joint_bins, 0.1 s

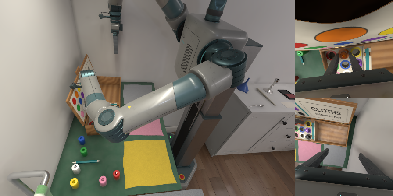R joints 135 -17 137 125 -118 -46 -77, 471 -375 1127, 0 0 -100, 0 -100 0, 128. L joints 64 15 -83 88 65 -89 71, 592 12 872, 0 0 -100, 0 -100 0, 40. Torso joints 819. Camera 429 639 1546, -17 -74 -65, -98 13 12

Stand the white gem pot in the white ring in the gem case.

128 128 128 128 128 128 128 255 132 132 130 133 132 125 128 80 128
